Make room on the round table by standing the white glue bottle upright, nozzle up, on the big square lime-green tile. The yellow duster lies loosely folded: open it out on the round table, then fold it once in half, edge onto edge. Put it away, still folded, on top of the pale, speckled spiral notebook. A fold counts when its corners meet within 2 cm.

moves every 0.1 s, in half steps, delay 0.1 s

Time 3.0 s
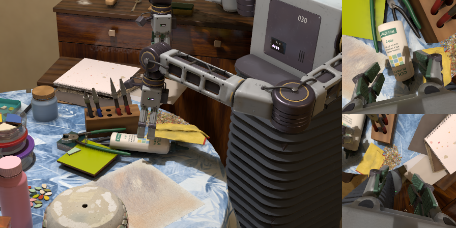C530 R494669652500600500483500599060e505634749 L487704588490599501504500600088e579651536

L498560501498500499500
L496546501
L498530499
L501520498
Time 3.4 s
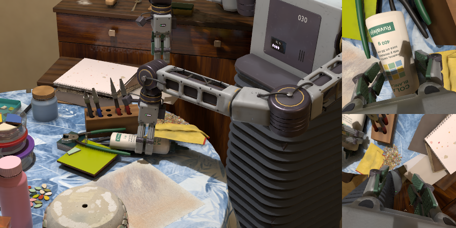C530 R494669652500600500483500599060e505634750 L485716589490600500504500600088e579656538

L502508499
hold
hold
L502496501502500501482
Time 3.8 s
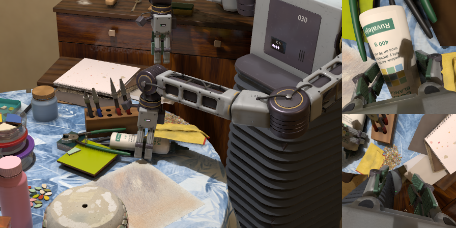C530 R494669652500600500483500599060e505634750 L485719588490600500504501600088e579658539

hold
hold
hold
L502498499498500501497
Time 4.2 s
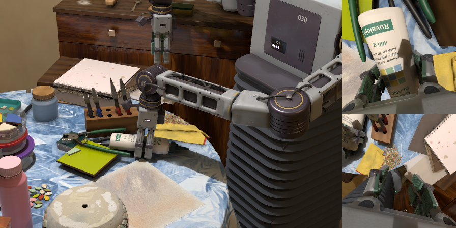C530 R494669652500600500483500599060e505634750 L485719589490599501504500600071e579658539

hold
L502498499500498500500
L502498499500498500496
L502498499500500500508
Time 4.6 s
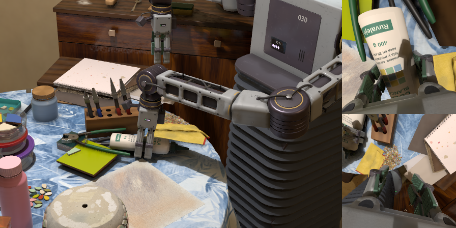C530 R494669652500600500483500599060e505634749 L485719589490599500504500600070e579658539

hold
hold
hold
hold
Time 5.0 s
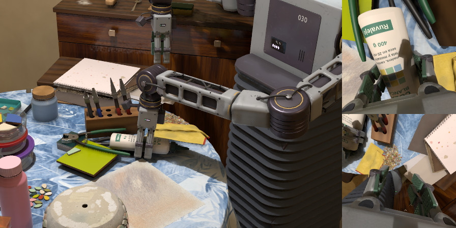C530 R494669652500600500483500599060e505634749 L485719589490599500504500600070e579658539

L502480499504496499500
L502462499509492498500
L498440499513488497500
L496430499516484496500
